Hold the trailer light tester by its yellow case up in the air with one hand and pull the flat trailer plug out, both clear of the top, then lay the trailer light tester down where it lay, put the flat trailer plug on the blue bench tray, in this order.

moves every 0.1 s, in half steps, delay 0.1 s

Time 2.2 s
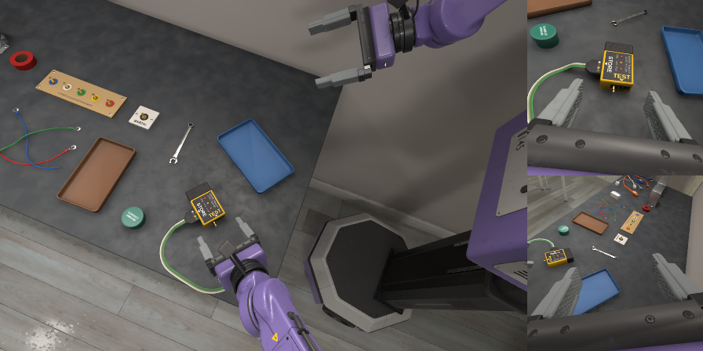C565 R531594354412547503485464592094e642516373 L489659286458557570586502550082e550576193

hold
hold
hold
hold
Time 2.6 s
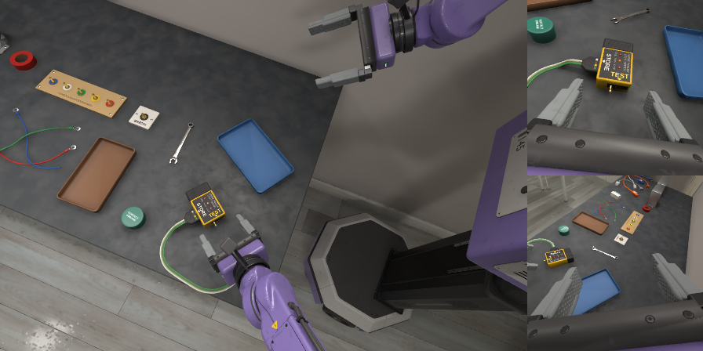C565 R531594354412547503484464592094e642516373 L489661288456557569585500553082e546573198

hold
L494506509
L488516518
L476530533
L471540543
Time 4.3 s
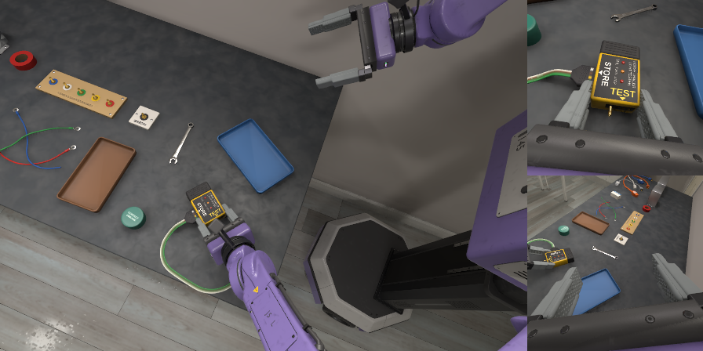C565 R531594354412547503484464592094e642516373 L483671299456557569584500554059e537578212

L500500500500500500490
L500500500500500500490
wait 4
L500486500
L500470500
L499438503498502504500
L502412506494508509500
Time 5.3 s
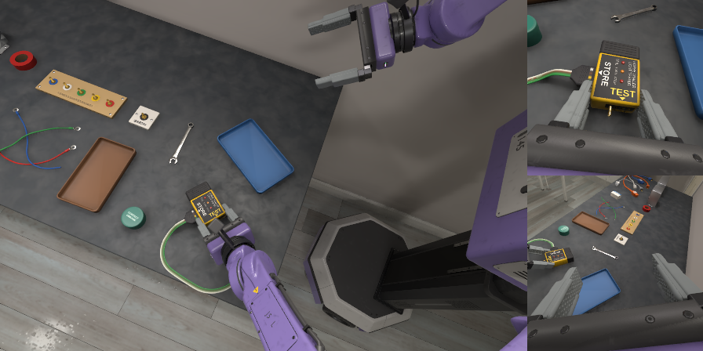C565 R531594354412547503484464592094e642516373 L483669298456558569584500554060e538577211

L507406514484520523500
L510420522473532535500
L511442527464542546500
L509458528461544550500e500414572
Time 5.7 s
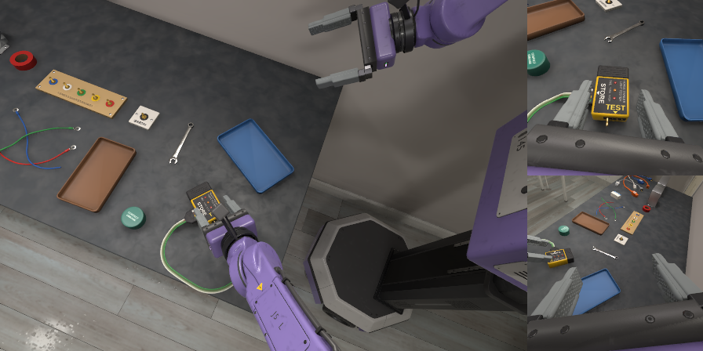C565 R531594354412547503484464592094e642516373 L484655300456558569588513545060e539564212

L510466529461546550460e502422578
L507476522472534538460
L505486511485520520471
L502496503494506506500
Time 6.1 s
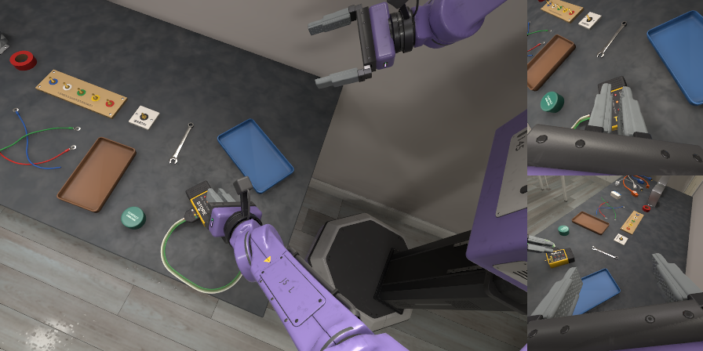C565 R531594354412547503484465592094e642516373 L485649304457560567589542519013e540551223

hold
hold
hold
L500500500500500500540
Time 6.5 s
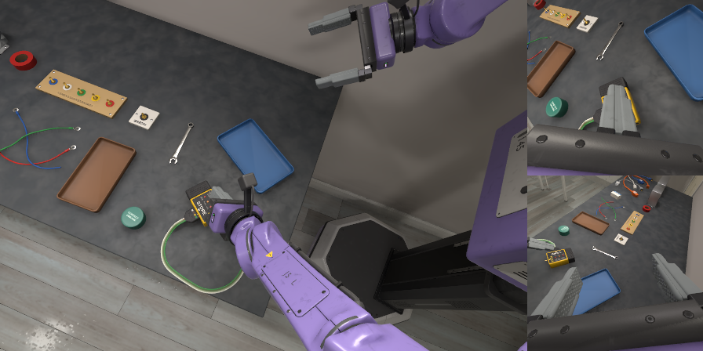C565 R531594354412547503484464592094e642516373 L485648305457561567587547513000e540550225

L502504496502496496540
L504510488506492491540
L506522474514484481540
L509532463521476474529
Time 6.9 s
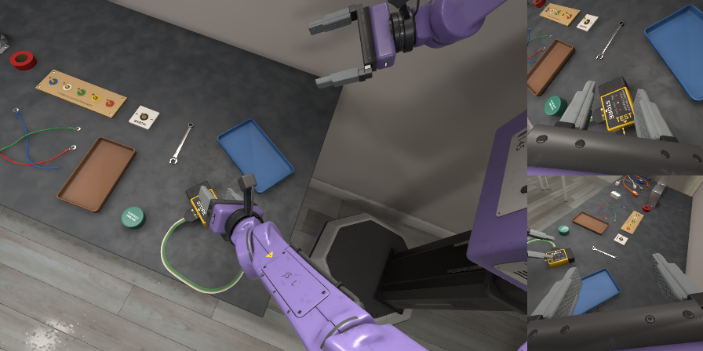C565 R531594354412547503484465592094e642516373 L485648305457561567587546514052e540551224

L511542449529468464500
L514548442532462459500
L513548441531462457500
L513542448528466462500
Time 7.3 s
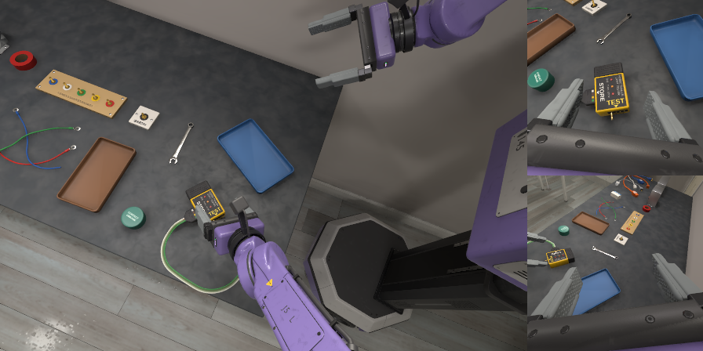C565 R531594354412547503484465592094e642516373 L487655297457559568590525535081e541560212

L509532460521476471500
L506522474514484481500
L503512486508492490500
hold
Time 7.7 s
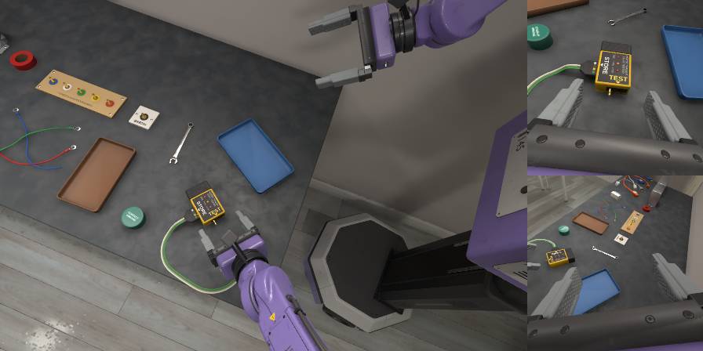C565 R531594354412547503484464592094e642516373 L489661290457558569586504551081e545572200

hold
hold
L494506509
L488516518501498502500
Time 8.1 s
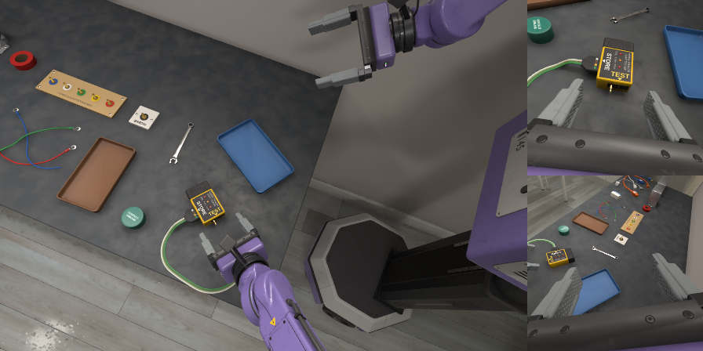C565 R531594354412547503484464592094e642516373 L489662289457558569585500553081e546573199

L477528535e464504553
L471538543e457510568
L473536545e462512565
L478530539e471516551
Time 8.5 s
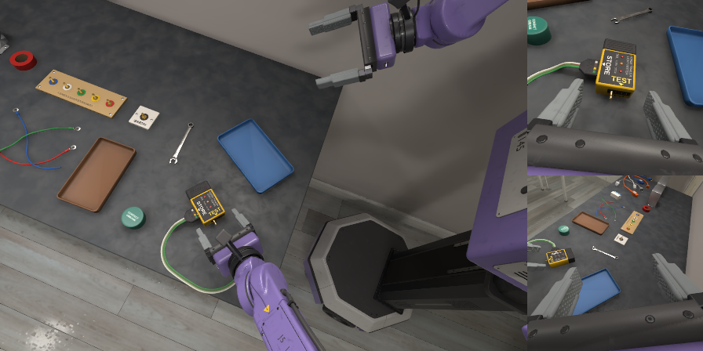C565 R531594354412547503485464592094e642516373 L487665292456557569584500554081e541574206

L486520526e482514534
L490512517e488512522
L496508508
hold
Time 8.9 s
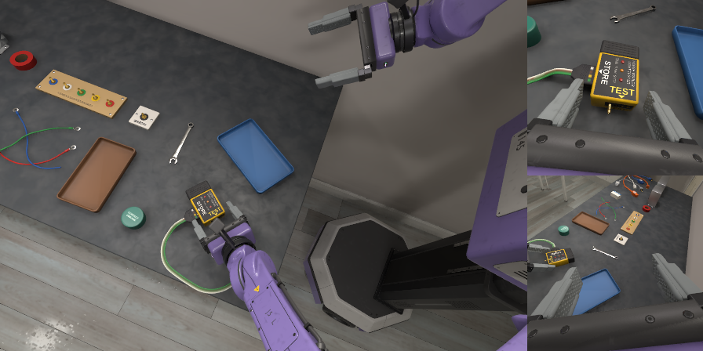C565 R531594354412547503484464592094e642516373 L483670299456557569584500554081e537577213

hold
hold
L500500500500500500460
L500500500500500500460
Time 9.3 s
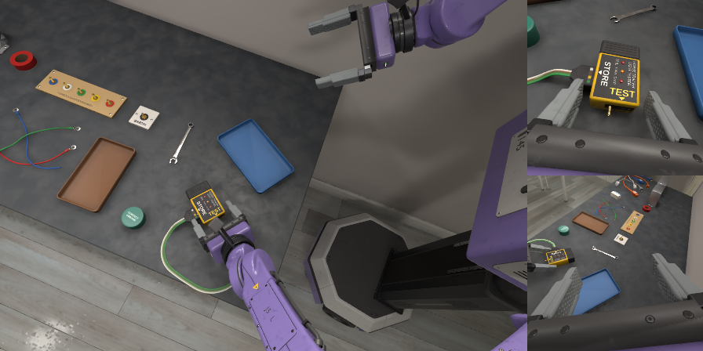C565 R531594354412547503484464592094e642516373 L482671299456557569584500554081e537577213

L500500500500500500460
L500500500500500500490
L500500500500500500490
L500500500500500500490
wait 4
R500500500500500500460 L500486500
R500500500500500500460 L500470500
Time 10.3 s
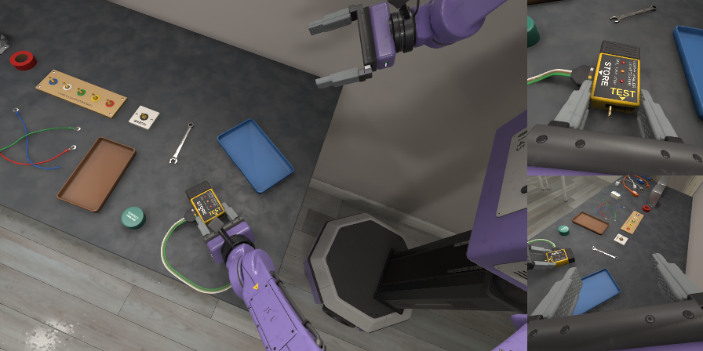C565 R531594354412547503484464592094e642516373 L482671299456557569584500554060e537577213

R500500500500500500460 L499438503498502504500
R502498499500500500476 L502414506494506509500
R503498501 L507406514484520523500
L510418522474532537500
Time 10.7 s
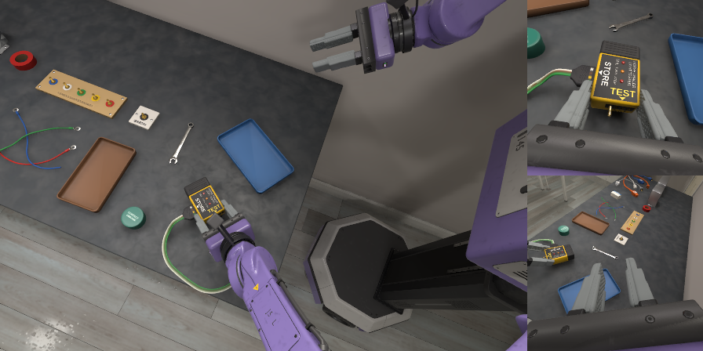C565 R530594354412547503484464592030e642516373 L482663299456557569585502553060e538571212

L512438525466542547500
L512454528461544550500e503414573
L510464529460546551500e504420582
L510466529463546552500e508426584
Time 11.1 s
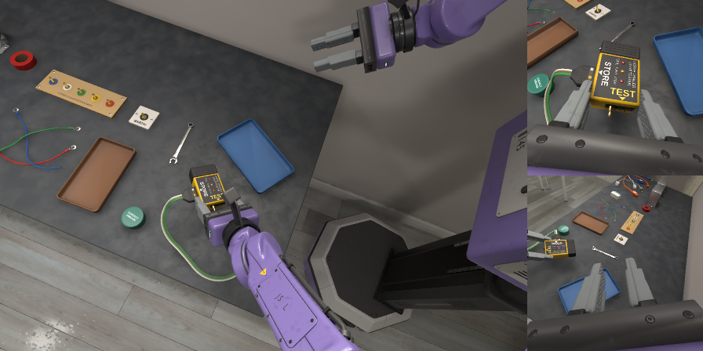C565 R531594354412547503484465592030e642516373 L484651303457559568590530531060e539557218

L512466528463546552500e514434578
L512466528464546551500e519440574
L512466528463546549500e523444574
L512466528463548549500e527448571
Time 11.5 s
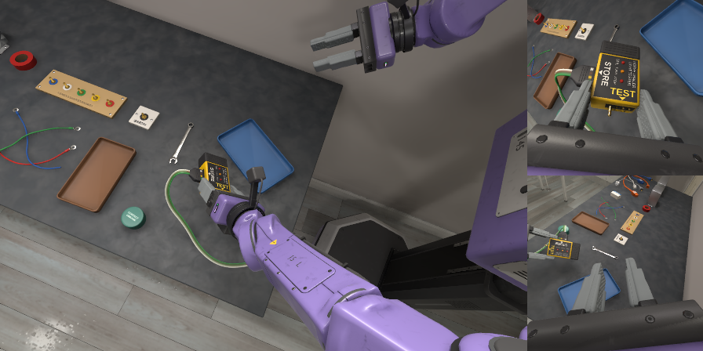C565 R531594354412547503484464592030e642516373 L486646308457561566580559498060e541545232

L512466528463548549500
L512466528463548549500
L512464528463548549500
R499500498 L512464528463550549500
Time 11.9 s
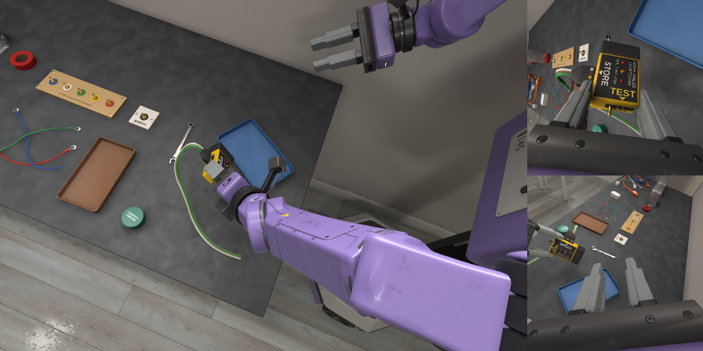C565 R531594354412547503484464592030e642516373 L488640313458563565555575463060e546536244

R492498491501496497500 L512466528464550546500
R482496481501492494500 L512466528464550546500
R464490461499484488500 L512466528465550545500
R445488443500476483500 L512466528466550547500e543474553
